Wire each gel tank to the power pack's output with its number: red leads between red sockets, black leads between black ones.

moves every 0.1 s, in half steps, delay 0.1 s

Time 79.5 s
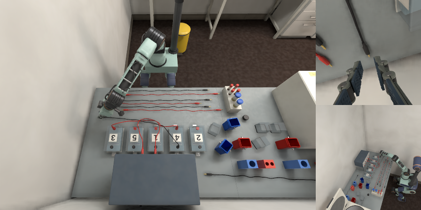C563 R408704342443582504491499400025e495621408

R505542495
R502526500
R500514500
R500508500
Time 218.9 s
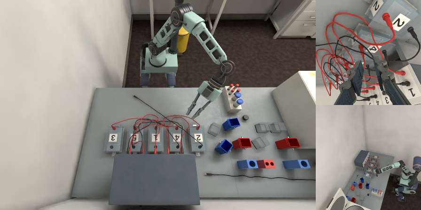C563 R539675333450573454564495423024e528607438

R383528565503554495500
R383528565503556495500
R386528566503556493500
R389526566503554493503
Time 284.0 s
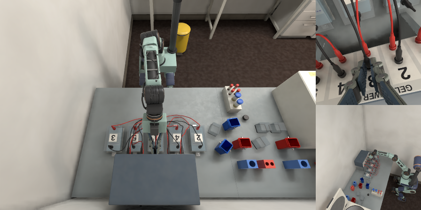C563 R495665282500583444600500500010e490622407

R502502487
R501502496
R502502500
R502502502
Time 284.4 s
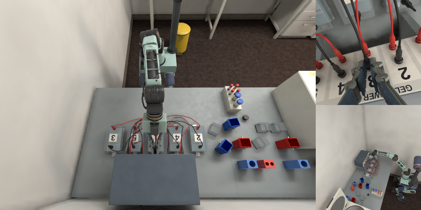C563 R495665283500582442600500500010e490620410

R502502502
hold
R502500502
hold
R502500502500500500514
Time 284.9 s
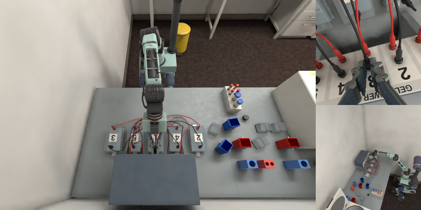C563 R495665283500581442600500499010e490619410

hold
hold
hold
hold
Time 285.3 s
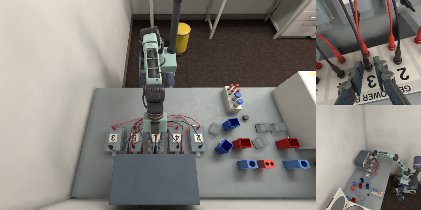C563 R496665283500581442600500500024e490619411

hold
R498476514
R499450531502500500504
R500430549
R500430561504500499530
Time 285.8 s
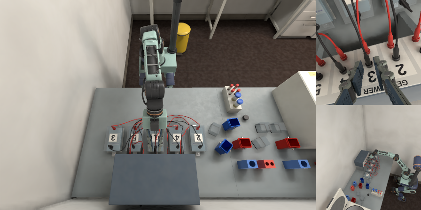C563 R496658287500581442600500499027e490615415

R501446587510500500500
R500470609516500499540
R502492621518500499539
R501504626520500501540
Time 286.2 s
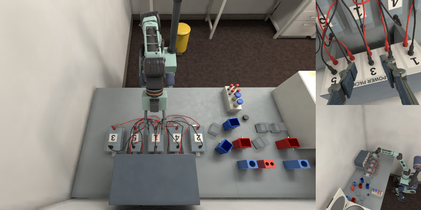C563 R496649307500585448600500499066e490605432

R502510619522500500537
R500510608520500501540
R500510595518500499500
R502508581516500499522
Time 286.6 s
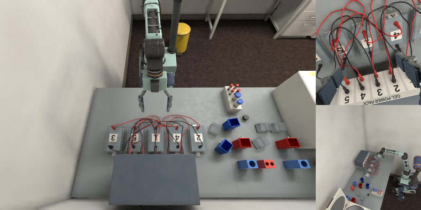C563 R496650332500592460600500500122e493598448

R500508561514500500500
R501506544510500500500
R500504524
hold
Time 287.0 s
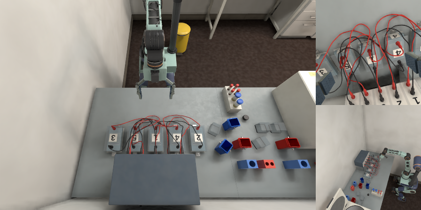C563 R496652344500594467600500499137e494597454

hold
hold
hold
hold
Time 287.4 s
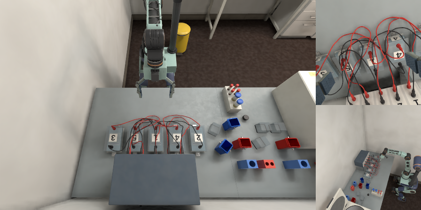C563 R496652344500595467600500499137e494597454

hold
hold
hold
hold
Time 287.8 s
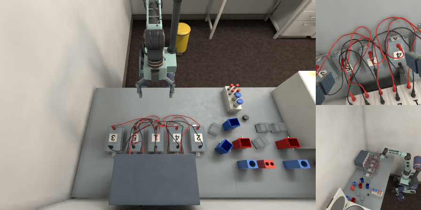C563 R496652344500595467600500499137e494597454

hold
hold
hold
hold
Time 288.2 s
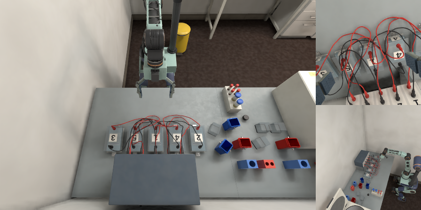C563 R496652344500595467600500499137e494597454

done
